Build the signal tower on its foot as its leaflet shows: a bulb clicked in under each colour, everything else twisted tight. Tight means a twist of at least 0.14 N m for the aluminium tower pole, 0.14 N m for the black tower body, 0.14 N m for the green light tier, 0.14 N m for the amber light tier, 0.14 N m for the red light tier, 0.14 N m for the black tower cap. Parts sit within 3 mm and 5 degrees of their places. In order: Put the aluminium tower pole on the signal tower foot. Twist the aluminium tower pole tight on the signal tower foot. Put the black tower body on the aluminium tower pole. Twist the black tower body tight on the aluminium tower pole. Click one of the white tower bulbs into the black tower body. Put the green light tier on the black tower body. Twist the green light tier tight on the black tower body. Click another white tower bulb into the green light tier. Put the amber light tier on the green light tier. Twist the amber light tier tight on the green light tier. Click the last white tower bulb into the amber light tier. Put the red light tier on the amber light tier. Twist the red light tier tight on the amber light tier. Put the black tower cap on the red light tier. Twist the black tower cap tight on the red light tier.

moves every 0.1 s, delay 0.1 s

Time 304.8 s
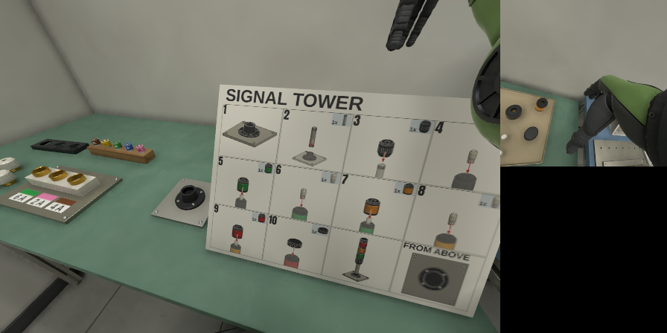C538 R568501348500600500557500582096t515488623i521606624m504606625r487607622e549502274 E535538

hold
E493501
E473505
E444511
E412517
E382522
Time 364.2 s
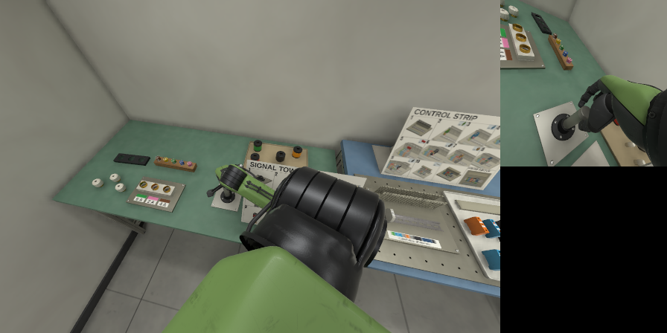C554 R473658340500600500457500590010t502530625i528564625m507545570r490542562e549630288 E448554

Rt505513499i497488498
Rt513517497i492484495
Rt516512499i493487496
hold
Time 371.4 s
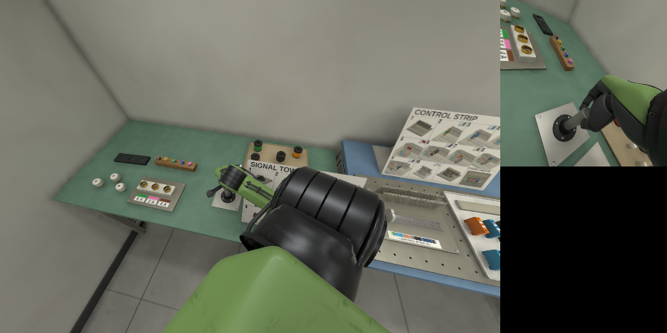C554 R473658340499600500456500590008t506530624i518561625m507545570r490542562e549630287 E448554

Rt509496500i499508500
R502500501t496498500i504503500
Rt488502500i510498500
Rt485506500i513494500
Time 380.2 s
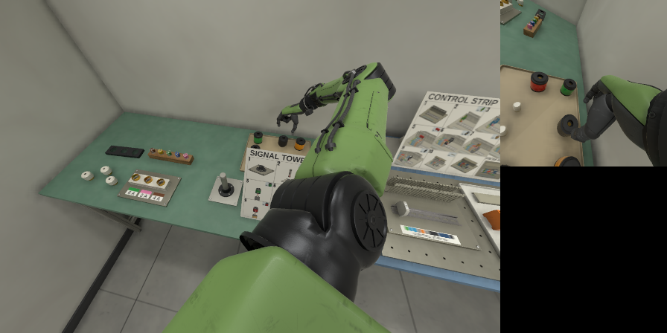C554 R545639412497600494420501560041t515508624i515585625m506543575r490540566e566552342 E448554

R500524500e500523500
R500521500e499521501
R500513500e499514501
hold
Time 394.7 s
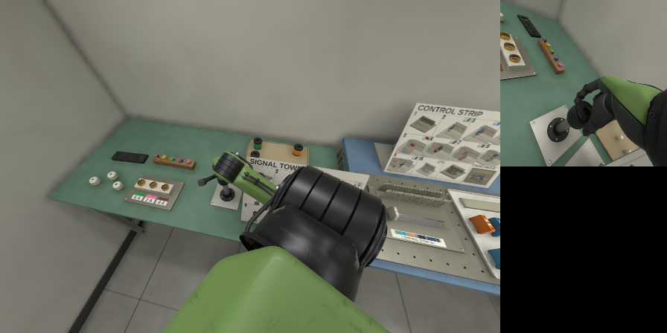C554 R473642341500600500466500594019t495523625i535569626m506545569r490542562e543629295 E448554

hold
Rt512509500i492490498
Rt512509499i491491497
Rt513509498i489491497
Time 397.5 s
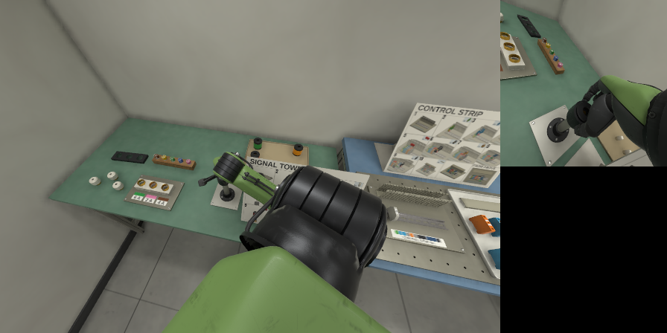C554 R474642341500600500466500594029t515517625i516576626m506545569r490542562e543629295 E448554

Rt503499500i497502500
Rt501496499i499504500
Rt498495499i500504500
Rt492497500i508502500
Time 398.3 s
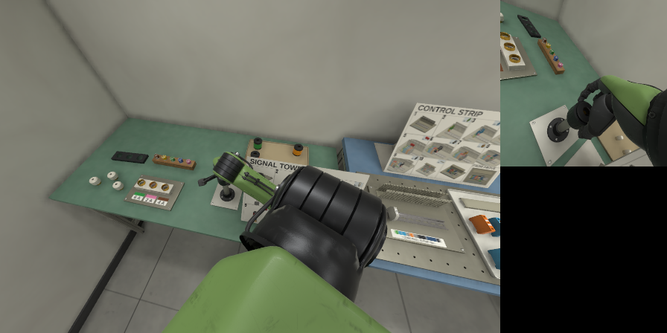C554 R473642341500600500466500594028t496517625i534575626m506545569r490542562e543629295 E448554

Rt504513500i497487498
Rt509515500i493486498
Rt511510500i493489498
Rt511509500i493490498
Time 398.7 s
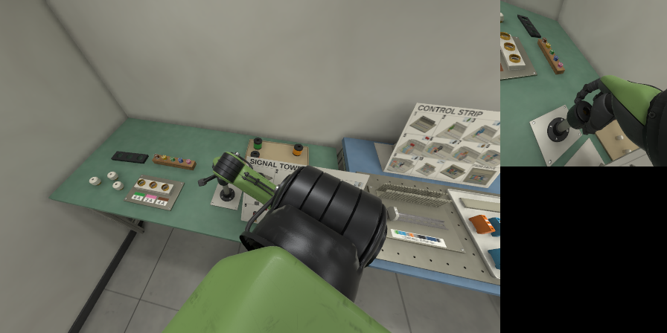C554 R473642341500600500466500594018t496524625i534569626m506545569r490542562e543629295 E448554

Rt512508500i492491498
Rt513509499i491491497
Rt514509498i490491497
Rt514510498i489490497
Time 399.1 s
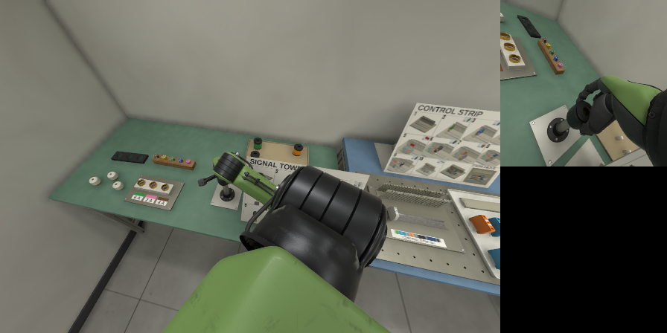C554 R473642341500600500466500594024t503519625i528573626m506545569r490542562e543629295 E448554

Rt514512498i489489498
Rt513513498i491488498
Rt511514497
Rt504499499i496500500
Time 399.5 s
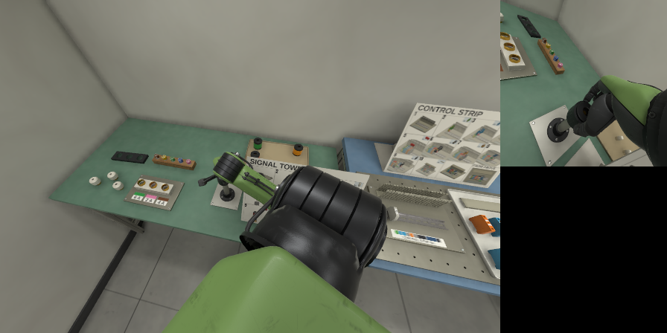C554 R474642341500600500466500594028t516517625i515576626m506545569r490542562e543629295 E448554

Rt501496499i498503500
Rt500495500i499504500
Rt495497500i505503500
Rt486500500i513500500
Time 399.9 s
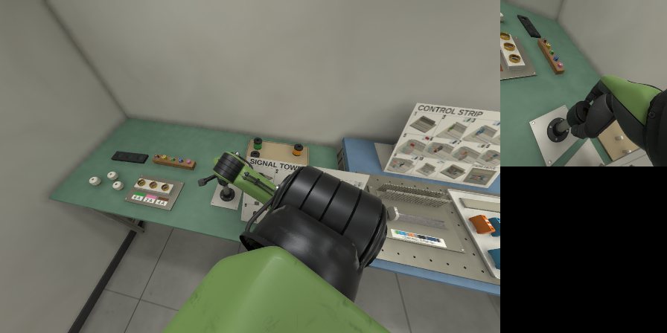C554 R474642341500600500466500594035t517513624i514580626m506545569r490542562e543629295 E448554

Rt479505500i520495500
Rt480508500i519492500
Rt489510500i510491499
Rt500513500i500489499
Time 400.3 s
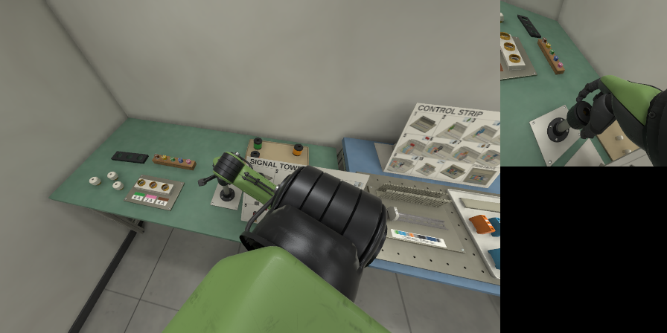C554 R473642341500600500466500594025t494519624i536573626m506545569r490542562e543629295 E448554

Rt508515500i494486498
Rt512511500i493489498
hold
Rt511508500i492491498
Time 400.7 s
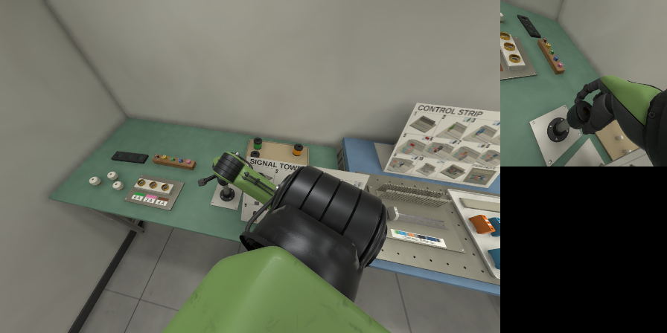C554 R473642341500600500466500594019t498523625i534569626m506545569r490542562e543629295 E448554

Rt512509499i492491497
Rt513509499i490491497
Rt515510498i490490497
Rt515511498i490490498
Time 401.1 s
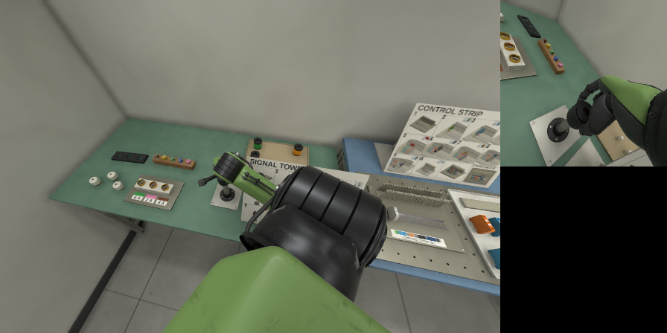C554 R473642341500600500466500594026t505519625i526574626m506545569r490542562e543629295 E448554

Rt514512498i491488498
Rt512513498i493487498
Rt506500500i494500500
Rt503498499i497502500
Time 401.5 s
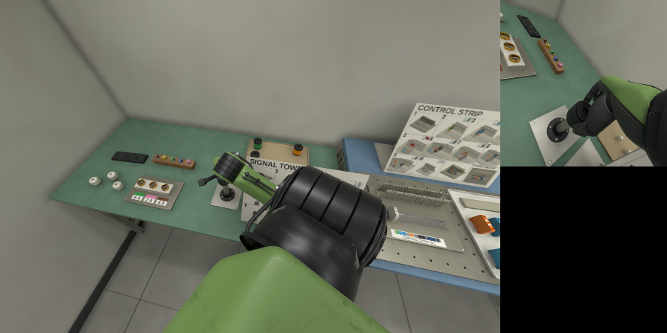C554 R473642341500600500466500594029t517517625i514576626m506545569r490542562e543629295 E448554

Rt501495499i498504500
Rt498496500i502503500
Rt490498500i510501500
Rt482503500i518497500
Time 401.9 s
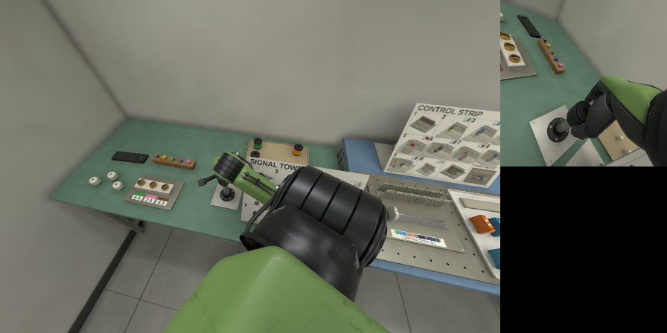C554 R473642341500600500466500594035t515512625i516580626m506545569r490542562e543629295 E448554

Rt479508500i520493500
Rt485509500i514492500
Rt496511500i504490499
Rt505514500i496487498
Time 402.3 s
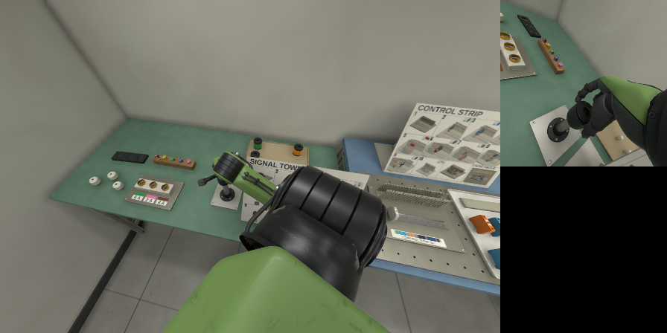C554 R473642341500600500466500594023t494521625i536572626m506545569r490542562e543629295 E448554

Rt509515499i493486497
Rt511510500i493489498
Rt511508500i493490498
Rt512508500i491491498
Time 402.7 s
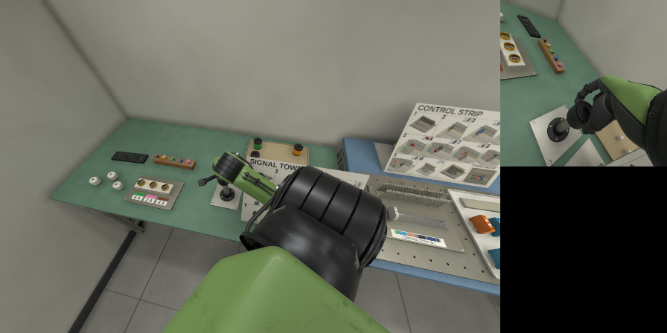C554 R473642341500600500466500594019t498523625i533570626m506545569r490542562e543629295 E448554

Rt513508499i491491497
Rt514509498i489491497
Rt515510498i490490497
Rt514512498i490489498
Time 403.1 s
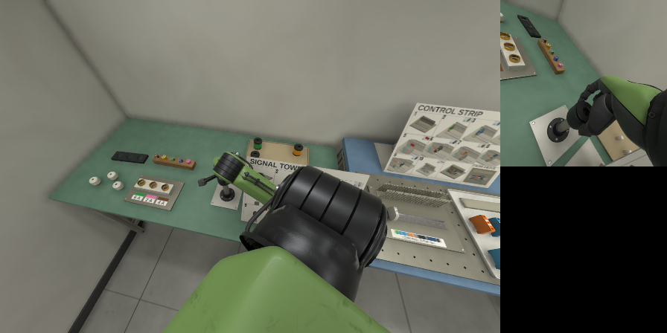C554 R473642341500600500466500594027t507518625i523574626m506545569r490542562e543629295 E448554

Rt512513498i492488498
Rt510514497
Rt504499500i496501500
Rt502496499i499503500
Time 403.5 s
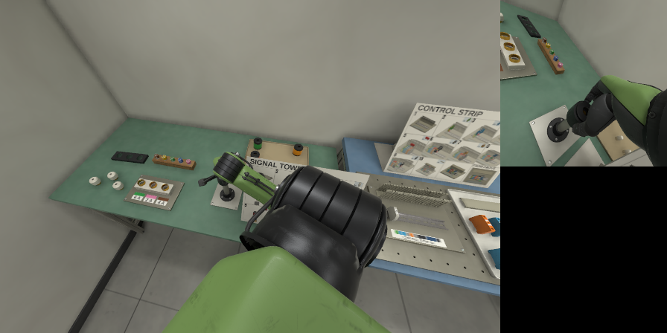C554 R474642341500600500466500594029t517517625i514577626m506545569r490542562e543629295 E448554

Rt500495500i500504500
Rt493497500i506502500
Rt485501500i515499500
Rt478506500i520494500
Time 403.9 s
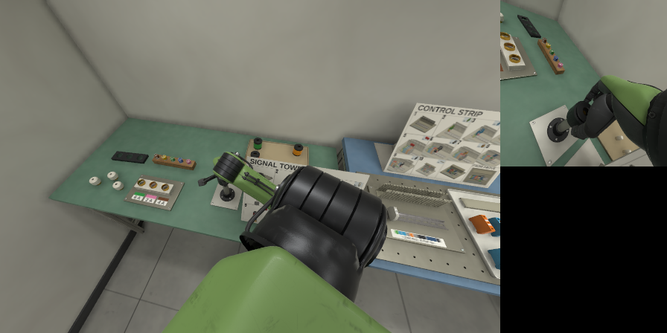C554 R473642341500600500466500594035t511513625i520580626m506545569r490542562e543629295 E448554

Rt481508500i518492500
Rt491510500i508491500
Rt503513500i499488499
Rt509515500i493486498
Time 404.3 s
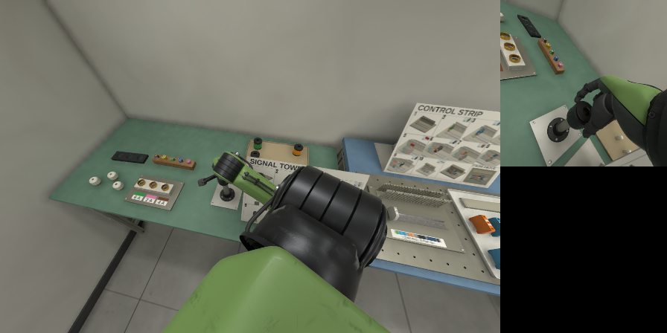C554 R473642341500600500466500594023t494520625i536571626m506545569r490542562e543629295 E448554

Rt512511500
Ri493490497
Rt512508500i492490497
Rt512509499i490491497
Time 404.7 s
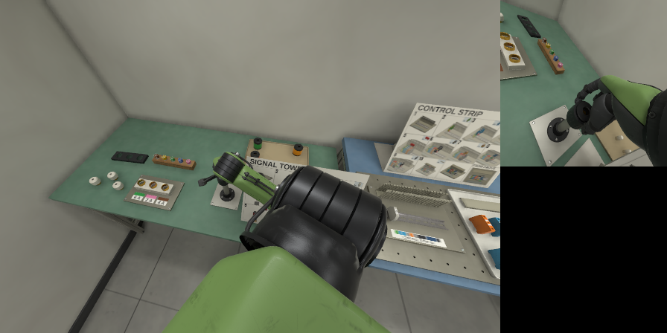C554 R473642340500600500466500594021t499522625i533570626m506545569r490542562e543629295 E448554

Rt514509498i490491497
Rt514510498i489490497
Rt514511498i490489498
Rt513513498i491488498
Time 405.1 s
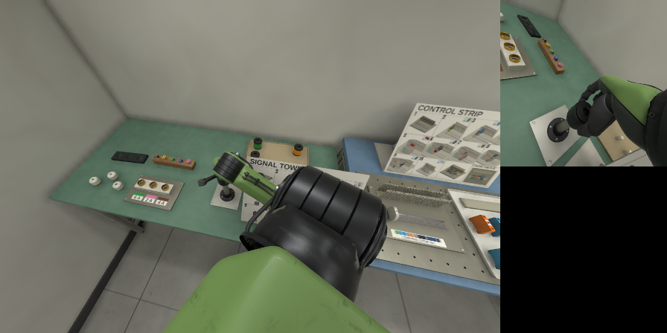C554 R473642341500600500466500594028t509517625i521575626m506545569r490542562e543629295 E448554

Rt512514498i494487498
Rt505500500i495500500
Rt503497500i498502500
Rt501495499i499504500
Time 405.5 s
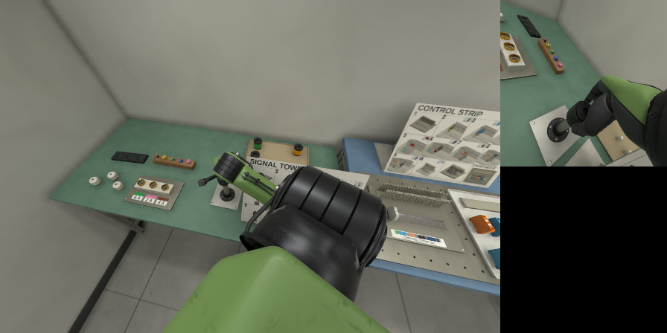C554 R473642341500600500466500594031t517515625i513578626m506545569r490542562e543629295 E448554

Rt496497499i503503499
Rt487499500i511500500
Rt480504500i519496500
Rt479508500i520492500
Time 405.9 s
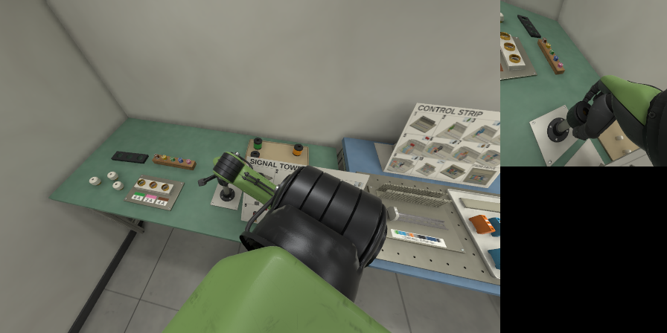C554 R473642341500600500466500594034t506513625i524579626m506545569r490542562e543629295 E448554

Rt487510500i512491500
Rt498512500i502489499
Rt507515500i495487498
Rt509514500i493487498
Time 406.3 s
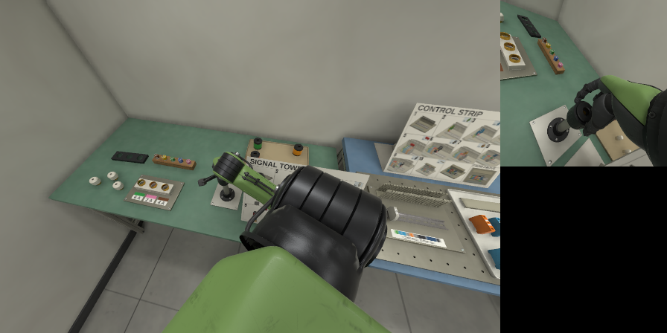C554 R473642341500600500466500594019t495523625i535569625m506545569r490542562e543629295 E448554

Rt511509500i493489498
Rt512508500i492490498
Rt513508499i491491497
Rt513509499i490491497
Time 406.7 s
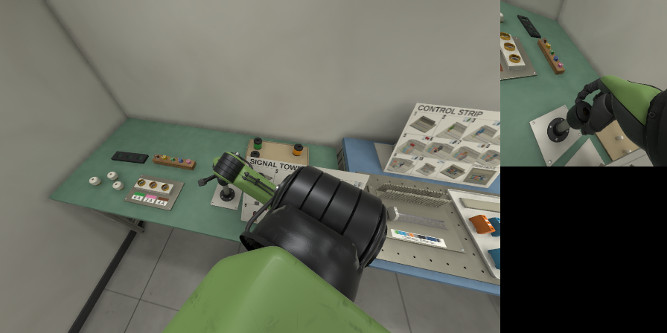C554 R473642341500600500466500594022t499521625i531571626m506545569r490542562e543629295 E448554

Rt515510498i490491497
Rt515511498i490490498
Rt514513498i491488498
Rt512514498i492487498
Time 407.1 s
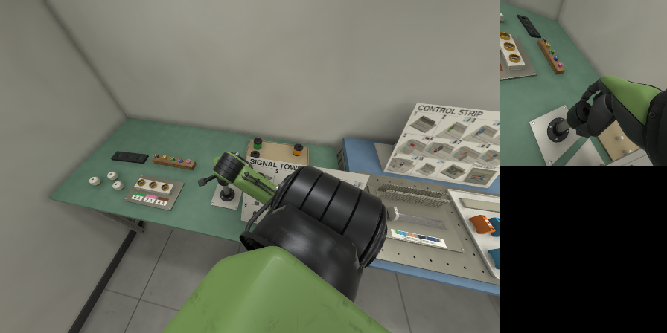C554 R473642341500600500466500594028t511517625i520576626m506545569r490542562e543629295 E448554

Rt509514497
Rt503499499i496501500
Rt501495499i499504500
Rt498496500i501504500
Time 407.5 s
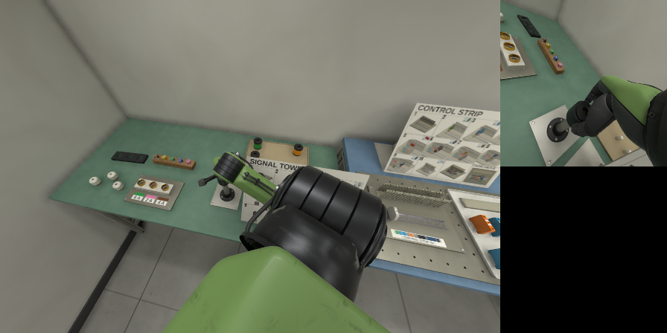C554 R474642341500600500466500594031t518515624i513578626m506545569r490542562e543629295 E448554

Rt491498500i508502500
Rt483502500i516498500
Rt479507500i521493500
Rt484509500i516492500
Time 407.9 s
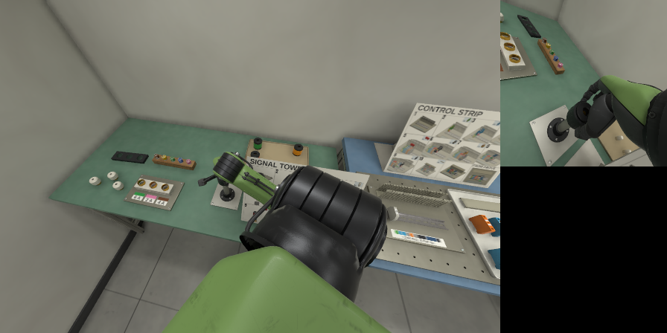C554 R473642341500600500466500594032t502515625i528578626m506545569r490542562e543629295 E448554

Rt494511500i506490499
Rt504513500i497488498
Rt509515500i493486498
Rt511510500i493489498
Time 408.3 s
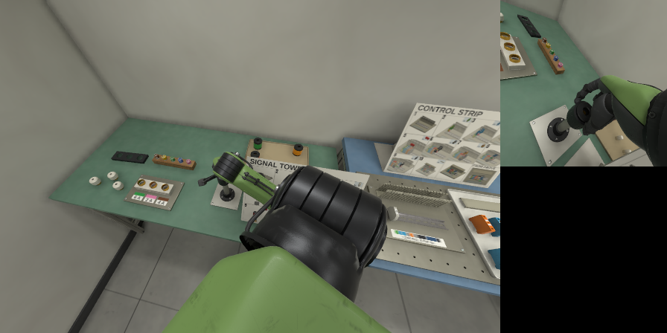C554 R473642341500600500466500594018t496523625i535569625m506545569r490542562e543629295 E448554

Rt511509500i493490498
Rt512509500i492491498
Rt513509499i491491497
Rt514510498i490491497
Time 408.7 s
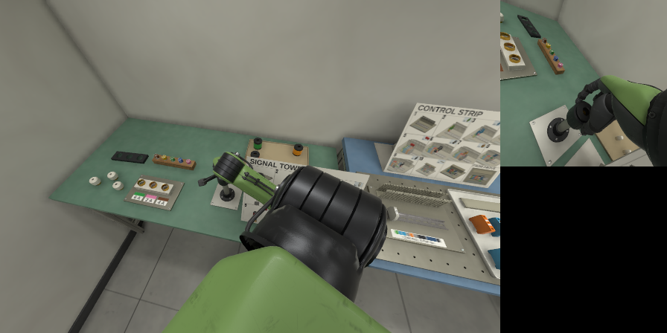C554 R473642341500600500466500594023t500520625i531571626m506545569r490542562e543629295 E448554

Rt515511498i489490497
Rt515512497i490489497
Rt513513498i491488498
Rt510514497
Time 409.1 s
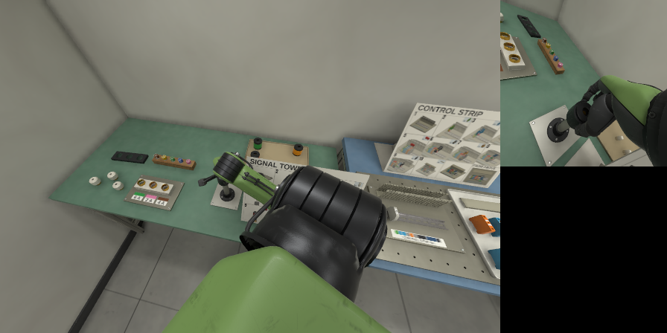C554 R474642341500600500466500594028t514517625i518576626m506545569r490542562e543629295 E448554

Rt504500500i496501500
Rt501496500i498504500
Rt500495500i499504500
Rt495497500i505503500
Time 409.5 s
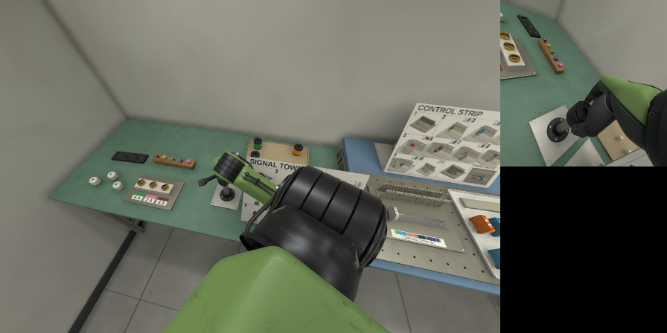C554 R474642341500600500466500594033t517514625i513579626m506545569r490542562e543629295 E448554

Rt486500500i513500500
Rt480505500i520495500
Rt480508499i519492500
Rt489510500i510491500
